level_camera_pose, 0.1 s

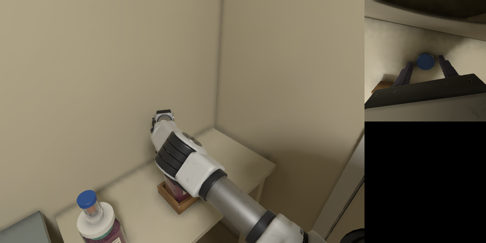R -86 668 681, 0 100 2, 45 -2 89, 66. Camera 688, -2 56 83, 100 4 0
R479667420500600502545498589066

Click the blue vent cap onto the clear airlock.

hold
